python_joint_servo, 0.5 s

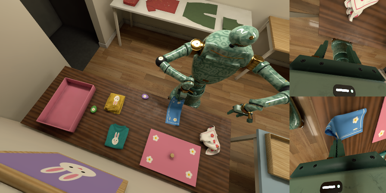R joints 79 54 -75 123 97 -107 7, 474 -226 131, 30 -1 -95, 95 7 30, 2. L joints 111 41 -99 101 133 -107 93, 497 195 210, -1 0 -100, 1 -100 0, 60. Torso joints 296. Base. Camera 1000 -424 1124, -42 -9 -90, -31 95 5
right.servo_j([1.379, 0.942, -1.316, 2.141, 1.698, -1.870, 0.115])
right.gripper.move(0.002)
left.servo_j([1.945, 0.719, -1.724, 1.760, 2.326, -1.866, 1.624])
left.gripper.move(0.060)
torso.move(0.296)
base.move(0.000, 0.000, 0.000)

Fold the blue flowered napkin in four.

right.servo_j([1.380, 0.940, -1.317, 2.138, 1.700, -1.872, 0.115])
right.gripper.move(0.000)
left.servo_j([1.944, 0.720, -1.723, 1.758, 2.326, -1.866, 1.622])
base.move(0.045, 0.003, -0.002)
